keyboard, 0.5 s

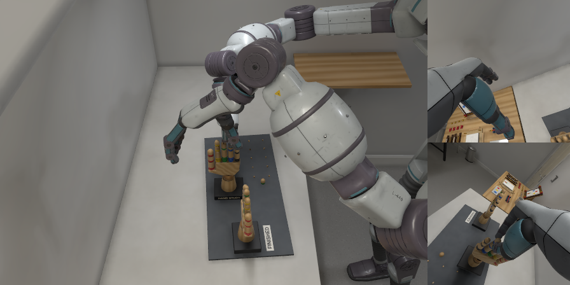R 5 944 985, -1 100 -1, -2 -1 -100, 2, tips 22 42 153, 24 72 155, 9 56 79. L -52 648 655, 0 100 0, 99 0 13, 119, tips 22 14 152, 30 -130 154, 6 -130 154. Base. Camera 1215, -4 69 72, 100 5 0

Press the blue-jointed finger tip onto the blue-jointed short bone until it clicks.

R> a1 r4 x2 L> f1
